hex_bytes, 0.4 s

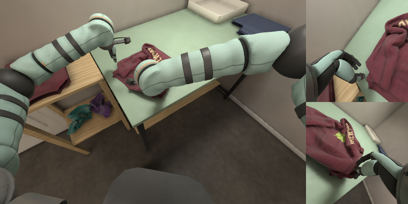R 24 402 318, 3 100 5, 43 -6 90, 0, tips 13 49 100, 18 58 105, 5 29 100. L -197 381 492, 0 100 0, 38 0 -93, 22, tips 11 -22 104, 18 -57 106, 3 -56 105. Base. Camera 477, -3 85 53, 100 3 0

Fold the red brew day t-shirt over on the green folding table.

800800800800800800FFF8008008008008008008008008008BB86287D82E7FC76569A80B8428018007BD7F37FC7A47FD800800800
